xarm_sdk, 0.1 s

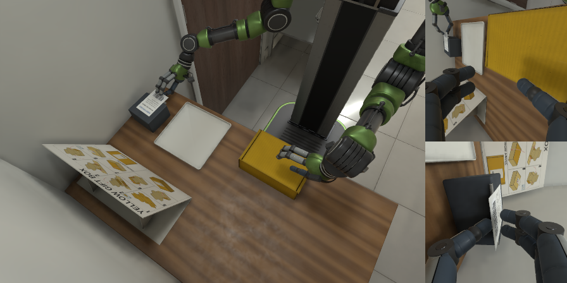R 501 -533 79, 99 -9 -14, 14 -1 99, 9, tips 0 -13 144, 12 14 146, -12 13 146. L 556 50 175, -6 -76 -65, 1 65 -76, 54, tips 0 36 145, 12 -35 147, -12 -35 146. Base. Camera 930 103 979, -34 -32 -88, -55 83 -9
right.set_servo_cartesian([501.3, -533.4, 79.0, 98.1, -0.1, 84.7])
right.set_gripper_position(63)
right.move_thumb(0.0, -13.0, 144.3)
right.move_index(11.5, 13.7, 145.9)
right.move_middle(-11.5, 13.0, 145.8)
left.set_servo_cartesian([555.7, 49.8, 175.2, -130.8, -1.9, 177.4])
left.set_gripper_position(367)
left.move_thumb(0.0, 36.4, 145.4)
left.move_index(11.5, -35.2, 146.6)
left.move_middle(-11.5, -35.1, 146.4)
base.move(0.0, 0.0, 0.0)

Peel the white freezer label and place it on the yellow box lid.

right.move_thumb(0.0, -15.0, 145.3)
right.move_index(11.5, 13.7, 146.9)
right.move_middle(-11.5, 14.0, 146.8)
left.set_servo_cartesian([555.6, 49.7, 175.1, -130.8, -1.9, 177.4])
left.set_gripper_position(371)
left.move_thumb(0.0, 36.7, 145.4)
left.move_index(11.5, -35.6, 146.6)
left.move_middle(-11.5, -35.4, 146.4)
base.move(0.0, 0.1, 0.0)
